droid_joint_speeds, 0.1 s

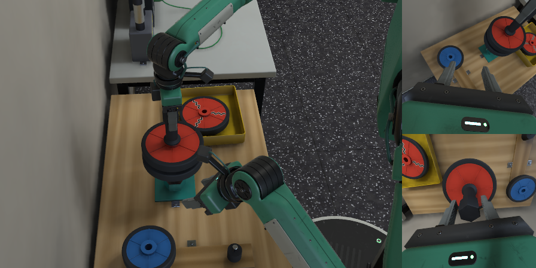R joints 88 -4 -98 66 -89 82 -138, 614 137 282, 0 0 -100, -47 88 0, 52. L joints -11 49 11 138 -131 75 13, 468 349 298, 63 -21 -75, -31 -95 0, 58. Torso joints 761. Camera 266 918 1125, 22 -65 -73, -94 -33 0

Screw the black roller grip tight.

[0.00, 0.00, 0.00, 0.01, 0.00, 0.00, 0.01, 0.88, 0.00, 0.00, 0.00, 0.00, 0.00, 0.00, 0.00, 0.47, 0.000]
